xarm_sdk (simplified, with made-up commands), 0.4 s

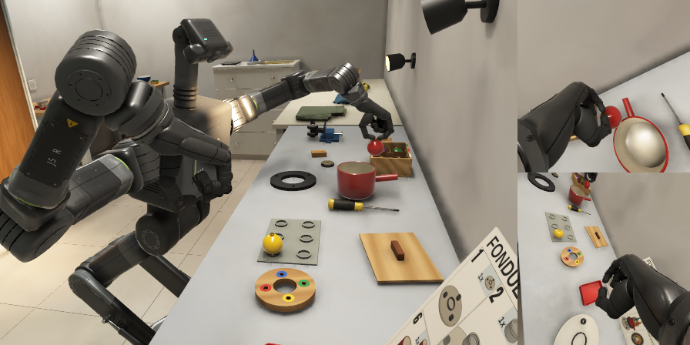R 384 -467 1082, 0 0 -100, 57 82 0, 1, tips 18 34 107, 19 59 108, 7 43 74, -10 40 66, -22 39 60. L 523 329 955, 0 -1 -100, -93 -36 1, 0, tips 18 -34 106, 19 -55 108, 7 -43 68, -10 -41 60, -22 -40 54. Base. Camera 663 -886 1316, -38 85 -35, 92 39 -5
right.set_servo_cartesian([384.2, -467.0, 1082.4, -179.9, -0.1, 145.2])
right.set_gripper_position(12)
right.move_thumb(18.0, 34.5, 106.7)
right.move_index(18.7, 58.7, 108.1)
right.move_middle(6.6, 43.1, 73.8)
right.move_ring(-10.1, 39.7, 65.8)
right.move_little(-21.6, 38.9, 59.5)
left.set_servo_cartesian([523.0, 328.7, 955.3, 179.7, -0.4, -68.9])
left.set_gripper_position(0)
left.move_thumb(17.5, -34.4, 106.1)
left.move_index(18.6, -55.5, 108.3)
left.move_middle(6.8, -43.4, 68.0)
left.move_ring(-10.0, -41.1, 60.3)
left.move_little(-21.7, -40.4, 54.4)
base.move(0.0, 0.0, 0.0)

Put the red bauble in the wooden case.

right.set_servo_cartesian([384.4, -467.0, 1082.5, -179.9, -0.1, 145.2])
right.set_gripper_position(13)
right.move_thumb(17.9, 34.6, 106.7)
right.move_index(18.7, 58.1, 108.1)
right.move_middle(5.8, 43.1, 73.3)
right.move_ring(-10.1, 39.8, 65.8)
right.move_little(-21.5, 38.9, 59.6)
left.set_servo_cartesian([543.8, 401.3, 954.7, 179.9, 0.3, -51.1])
left.move_thumb(17.5, -36.4, 104.8)
left.move_index(19.1, -52.2, 106.2)
left.move_middle(6.7, -43.4, 68.2)
left.move_ring(-10.1, -40.6, 59.9)
left.move_little(-21.4, -40.4, 54.3)
